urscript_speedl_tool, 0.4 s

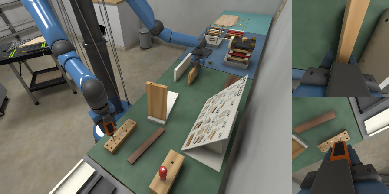R -207 562 396, 0 100 0, -80 0 -61, 46. L 338 707 979, 0 100 0, -83 0 56, 44. Base. Camera 1557, -5 70 71, 100 7 0

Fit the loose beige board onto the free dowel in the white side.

speedl(in_tool([0.000, 0.000, 0.000, 0.00, 0.00, 0.00]), a=5) # right
rq_move(155) # right
speedl(in_tool([0.000, 0.000, 0.002, 0.00, -0.01, 0.00]), a=5) # left
rq_move(244) # left
set_base([0.000, 0.000, 0.000])
